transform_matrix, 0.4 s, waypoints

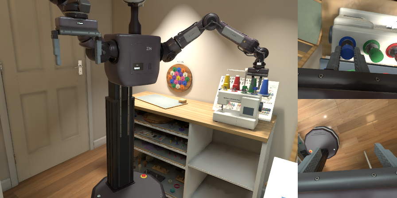R 399 -433 1201, 0 0 -100, 0 -100 0, 110. L 452 640 1019, 0 0 -100, -95 -32 0, 25. Base. Camera 1029 -652 1251, -76 60 -25, 61 79 3
right matrix: 1.000 0.000 -0.002 0.399 0.000 -1.000 0.000 -0.433 -0.002 0.000 -1.000 1.201; gripper: 0.110
left matrix: 0.325 -0.946 0.001 0.452 -0.946 -0.325 0.002 0.640 -0.001 -0.001 -1.000 1.019; gripper: 0.025
base: 0.000 0.000 0.000

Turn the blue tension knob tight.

right matrix: 1.000 0.000 -0.001 0.399 0.000 -1.000 0.001 -0.433 -0.001 -0.001 -1.000 1.201
left matrix: -0.227 -0.974 0.000 0.451 -0.974 0.227 0.000 0.641 0.000 0.000 -1.000 1.019; gripper: 0.023
